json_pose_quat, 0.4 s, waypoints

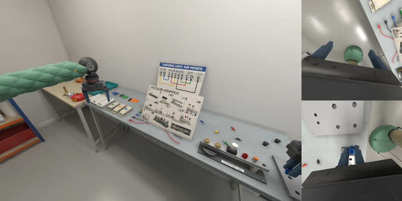R 269 -631 107, 0 0 -100, -85 53 0, 18. L 743 217 259, 0 0 -100, 0 -100 0, 110. Base. Camera 146 -17 571, 86 -14 -50, -16 -99 0
{"right": {"position": [0.269, -0.631, 0.107], "rotation": [0.003, 0.485, -0.874, 0.001], "gripper": 0.018}, "left": {"position": [0.743, 0.217, 0.259], "rotation": [0.001, -1.000, 0.000, 0.001], "gripper": 0.110}, "base": [0.000, 0.000, 0.000]}

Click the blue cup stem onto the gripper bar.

{"right": {"position": [0.310, -0.595, 0.102], "rotation": [-0.001, 0.485, -0.874, 0.000], "gripper": 0.000}}
